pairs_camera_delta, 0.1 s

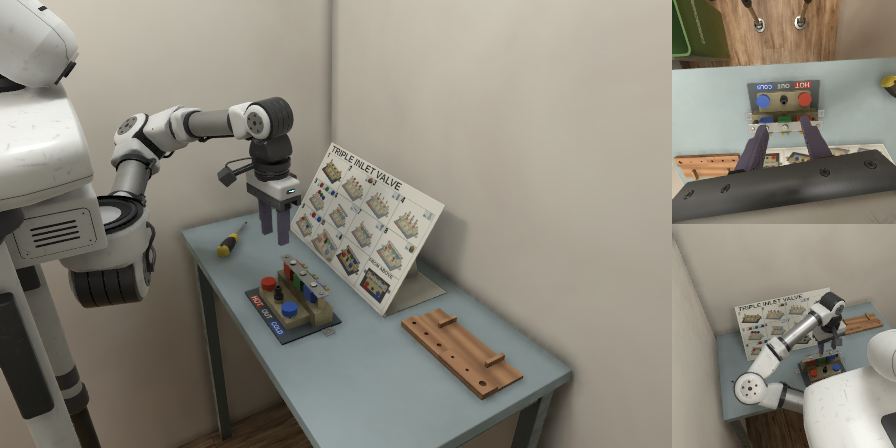R -117 17 939, -1 88 47, -66 -36 66, 45. Base. Camera 646, 1 -88 -47

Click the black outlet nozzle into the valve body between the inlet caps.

done
